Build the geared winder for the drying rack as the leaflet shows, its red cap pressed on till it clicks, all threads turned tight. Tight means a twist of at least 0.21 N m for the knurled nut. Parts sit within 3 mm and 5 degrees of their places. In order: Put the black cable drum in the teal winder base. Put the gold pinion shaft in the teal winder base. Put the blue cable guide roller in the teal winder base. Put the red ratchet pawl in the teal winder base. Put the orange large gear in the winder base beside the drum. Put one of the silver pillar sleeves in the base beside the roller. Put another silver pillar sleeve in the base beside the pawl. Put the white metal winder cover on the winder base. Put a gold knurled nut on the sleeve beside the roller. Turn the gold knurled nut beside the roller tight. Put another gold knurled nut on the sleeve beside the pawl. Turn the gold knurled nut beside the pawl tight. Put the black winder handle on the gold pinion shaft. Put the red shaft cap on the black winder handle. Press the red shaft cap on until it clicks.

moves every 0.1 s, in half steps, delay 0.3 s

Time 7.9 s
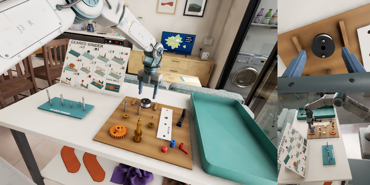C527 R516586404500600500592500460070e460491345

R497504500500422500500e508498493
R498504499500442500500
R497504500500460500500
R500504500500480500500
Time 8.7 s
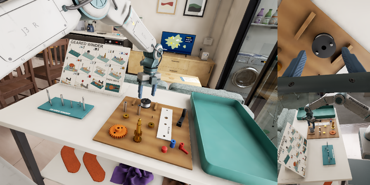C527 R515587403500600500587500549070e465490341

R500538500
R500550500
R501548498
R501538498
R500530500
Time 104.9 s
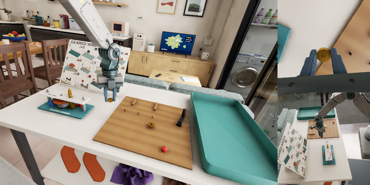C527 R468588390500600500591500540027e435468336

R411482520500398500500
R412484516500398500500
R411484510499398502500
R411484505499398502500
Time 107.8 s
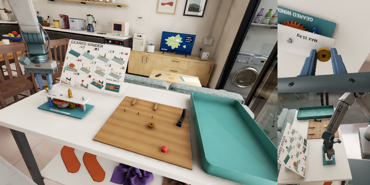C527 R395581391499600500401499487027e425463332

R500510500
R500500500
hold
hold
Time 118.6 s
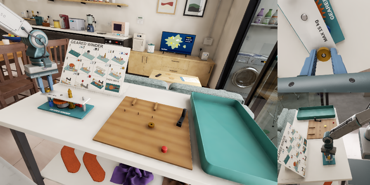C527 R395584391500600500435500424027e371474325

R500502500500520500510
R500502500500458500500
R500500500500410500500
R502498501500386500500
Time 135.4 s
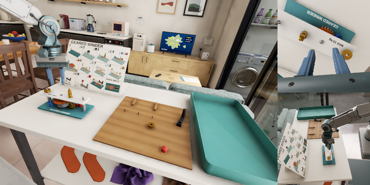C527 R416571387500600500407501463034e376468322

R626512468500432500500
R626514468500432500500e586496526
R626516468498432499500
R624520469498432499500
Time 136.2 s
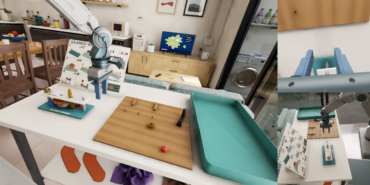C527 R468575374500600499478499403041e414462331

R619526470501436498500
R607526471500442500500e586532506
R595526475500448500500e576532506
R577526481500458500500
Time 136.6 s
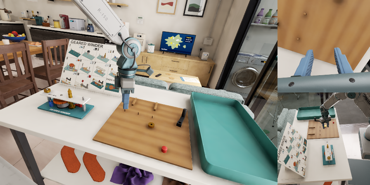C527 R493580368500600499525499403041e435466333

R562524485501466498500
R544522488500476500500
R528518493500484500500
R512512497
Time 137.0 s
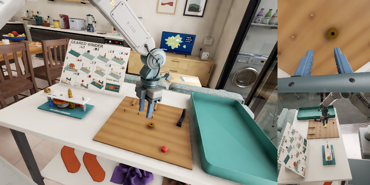C527 R513586363500600499559500419041e451472334

hold
hold
hold
R502514501
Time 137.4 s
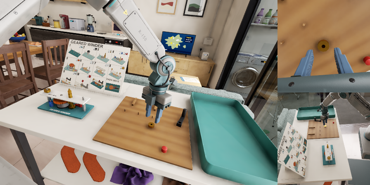C527 R520590361500600499568500427041e457475334

R502528501
R500538503
R500536503
R500530500
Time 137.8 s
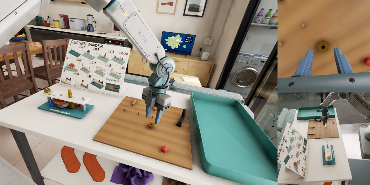C527 R520592361500600499568500427041e458476334

R500520500
R498510499
hold
hold
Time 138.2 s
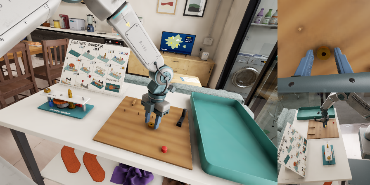C527 R520598361500600500568500427041e460480336

R501500498501500498475
hold
hold
hold
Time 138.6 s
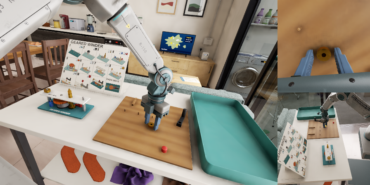C527 R520599361500600500568500427041e461480337

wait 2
R493480502500490500500
R482462507499474502500
R461452511500446500500
R441454515500422500500
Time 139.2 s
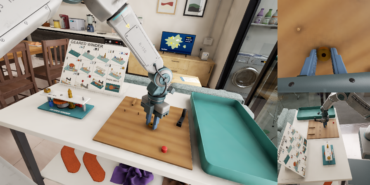C527 R520599361500600500569500427027e461480336

R428460518500404500500
R424466520499398502500e467458467
R423472519499396502500e470464470
R423474519500394500500e473466469
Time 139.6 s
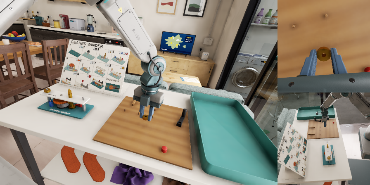C527 R511590364500600500593500462027e456472332

R423476519500394500500e477468470
R424478520500396500500e481474473
R424480520499396502500e482478474
R423482519499396502500e483482477
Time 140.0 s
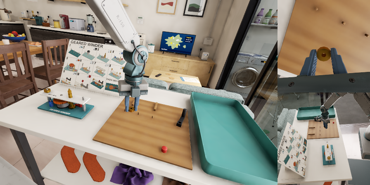C527 R495584368500600500593499536027e450464325

R424484520500396500500e485484481
R424486520502396501500e486484482
R424488520502394501500
R424488517500394500500
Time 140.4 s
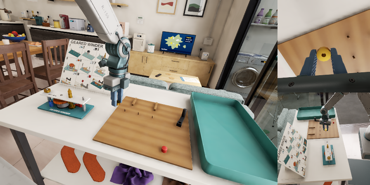C527 R479580372500600500544500590027e446459320

R423490519500396500500
R423492519499396502500
R427494520499400502500
R431496518500404500500
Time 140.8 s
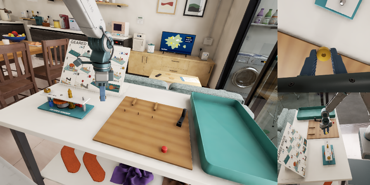C527 R463577375500600500470500595027e443456316

R441500515500418500500
R450504512502432501500
R466510509502452501500
R478512506500468500500
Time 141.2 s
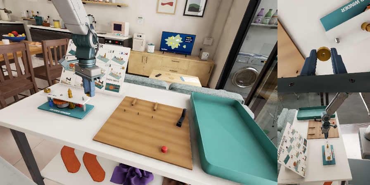C527 R448576379500600500415500553027e442456316

R489508501499484502500
R496504502
hold
hold
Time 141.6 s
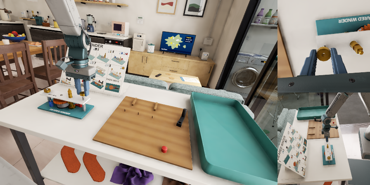C527 R441578381500600500403500524027e443457317

hold
hold
R501502498e508502499
Re514504498
R501504498
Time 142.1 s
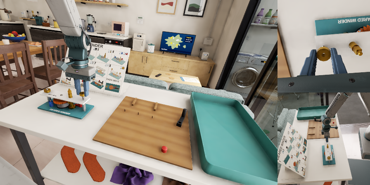C527 R441579381499600500403499523027e443457318

R500506500
R500510500
R500512500
R500512500
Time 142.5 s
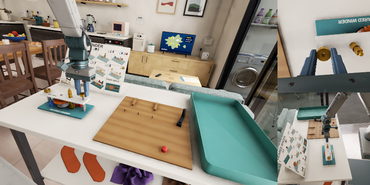C527 R441579381499600500403499523027e445458318

R500510500
R500510500
R500510500
R500510500
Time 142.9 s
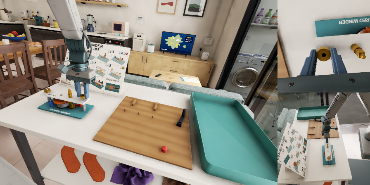C527 R441582381499600500403499523027e445459319

R500500500
hold
hold
hold
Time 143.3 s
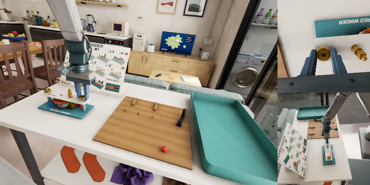C527 R441583381499600500403499523027e446459320

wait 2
R500500500500546500500
R501500498500592500500
R501500498498616499500
R501500498498618499500
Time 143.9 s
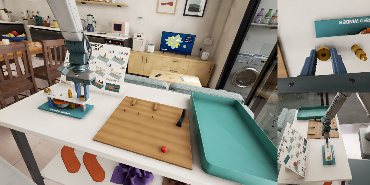C527 R441583381499600500403499525027e446459320

R500500500498618499500
R500500500498618499500
R500500500498616499500e458496508
R500500500498616499500
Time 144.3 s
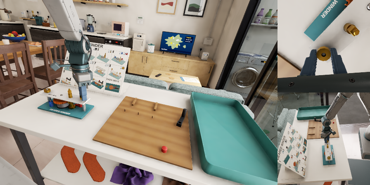C527 R441583381499600500452499588027e440458321

R500500500498618499500
R500500500500618500500
R500500500501618498500
R500500500500618500500
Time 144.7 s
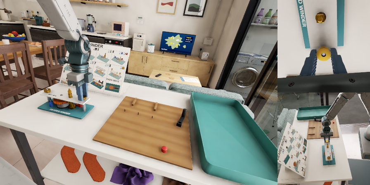C527 R442583381500600500533500595027e432458323

R500500500500618500500
R500500500500616500500e460504510
R500500500500616500500
R499500502500618497500
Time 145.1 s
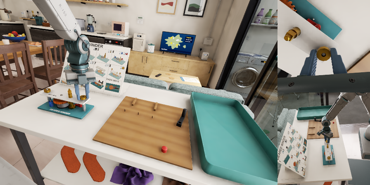C527 R441583380500600500592500539027e425458324

R499500502500618500500
R500500500500618500500
R500500500500616500500
R502500501501616498500
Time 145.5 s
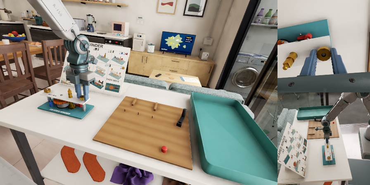C527 R441583380500600500590500457027e417459326

R502500501501618498500
R502500501500618500500e453516515
R502500501500618500500
R502500501501618498500
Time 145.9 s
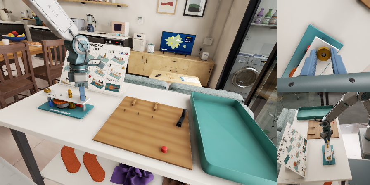C527 R441583381500600500529500404027e410460328

R502502501498618499500
R502502501500618500500
R502502501501616498500
R500502500501616498500
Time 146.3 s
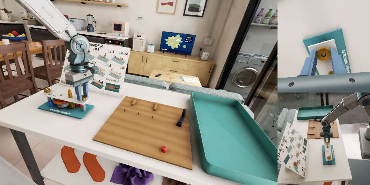C527 R441583381500600500448500415027e401464331

R500502500498618499500e449536514
R500500500498610499500
R500500500500572500500
R500502500501522498510
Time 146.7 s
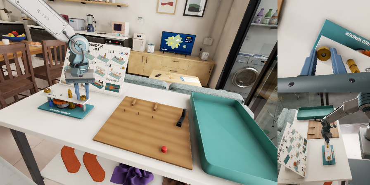C527 R442583381500600500402500481027e393469334

R500502500500458500500
R500500497500410500500
R501498498500386500500
R501500498500382500500e541472489
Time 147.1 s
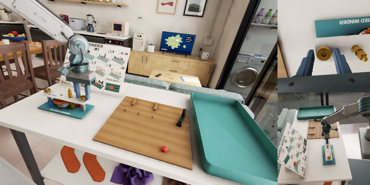C527 R442583381501600500402501519037e386473335

R500500500500382500500
R500500500500382500500
R501500498500382500500
R500500500500384500500
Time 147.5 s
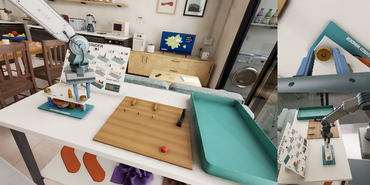C527 R442583381501600500417500444037e394468333

R500500500499384502500
R500498500499382502500
R500498500500382500500e536488490
R500500500500384500500
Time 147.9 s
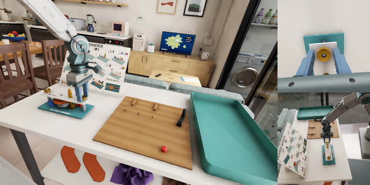C527 R441583381501600500486500401037e404463330

R498500499500384500500
R502500501500382500500
R501500498500382500500
R500500500500384500500
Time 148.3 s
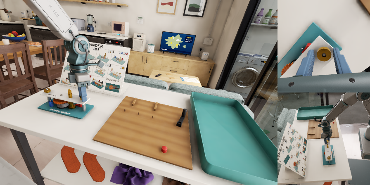C527 R441583381500600500565500424037e412460328

R500498500500384500500
R500500500500382500500
R501500498500382500500
R500500500500384500500e529498495
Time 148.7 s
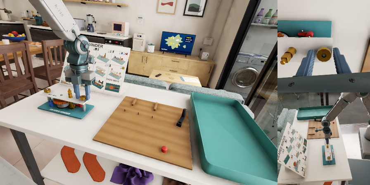C527 R441583381500600500600500497037e420458326

R500500500500384500500
R500500500500382500500
R501500498500382500500
R501498498500384500500
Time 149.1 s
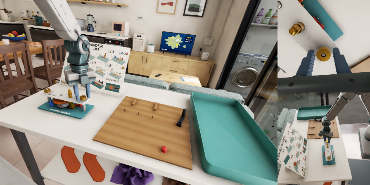C527 R441583381500600500569500572037e427458324

R500500500500384500500
R500500500500382500500
R500500500500382500500
R500500500500384500500e529506495
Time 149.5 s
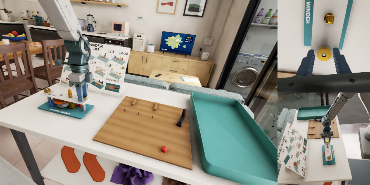C527 R441583381500600500493500600037e434458323

R500500500500384500500
R500500500500390500500
R500500500500428500500
R500500500500472500478
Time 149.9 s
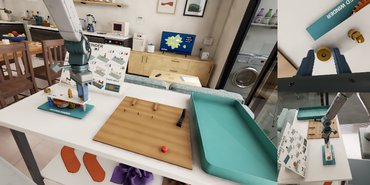C527 R441583381500600500421499561037e441459321

hold
hold
hold
hold
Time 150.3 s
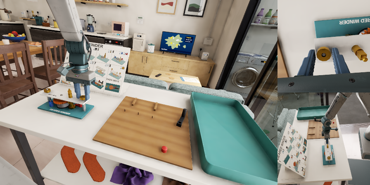C527 R441583381500600500403500523027e446459320

hold
R501500498500546500500
R501500498500594500500
R500500500500616500500
R500500500500618500500
R500500500500618500500
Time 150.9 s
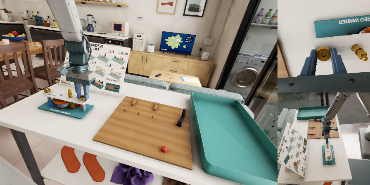C527 R441583381500600500406499534027e445459321

R500500500500618500500e458496508
R500500500500618500500
R500500500500618500500
R500500500500616500500
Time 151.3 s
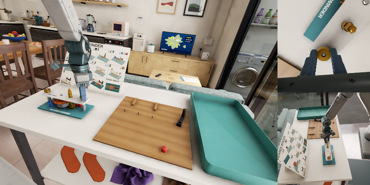C527 R441583381500600500462500592027e438458322

R500500500500616500500
R500500500500618500500
R500500500500618500500
R500502500500618500500
